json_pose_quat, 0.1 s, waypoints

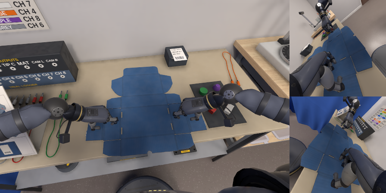R 384 -234 38, 2 9 -100, 23 97 9, 28, tips 16 17 107, 16 77 108, 6 44 74, -10 40 66, -21 39 59. L 403 116 37, 1 -9 -100, -12 99 -9, 28, tips 16 -17 107, 16 -77 107, 6 -43 75, -10 -40 67, -22 -39 60. Camera 122 -11 616, 58 -9 -81, -15 -99 0
{"right": {"position": [0.384, -0.234, 0.038], "rotation": [0.007, 0.115, 0.992, 0.045], "gripper": 0.028, "thumb": [0.016, 0.017, 0.107], "index": [0.016, 0.077, 0.108], "middle": [0.006, 0.044, 0.074], "ring": [-0.010, 0.040, 0.066], "little": [-0.021, 0.039, 0.059]}, "left": {"position": [0.403, 0.116, 0.037], "rotation": [0.004, -0.058, 0.997, -0.045], "gripper": 0.028, "thumb": [0.016, -0.017, 0.107], "index": [0.016, -0.077, 0.107], "middle": [0.006, -0.043, 0.075], "ring": [-0.010, -0.040, 0.067], "little": [-0.022, -0.039, 0.060]}}

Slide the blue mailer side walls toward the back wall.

{"right": {"position": [0.329, -0.235, 0.020], "rotation": [0.005, 0.109, 0.993, 0.039], "ring": [-0.010, 0.040, 0.067], "little": [-0.021, 0.039, 0.060]}, "left": {"position": [0.350, 0.120, 0.020], "rotation": [0.001, -0.054, 0.998, -0.036], "index": [0.016, -0.077, 0.108], "middle": [0.006, -0.044, 0.075]}}
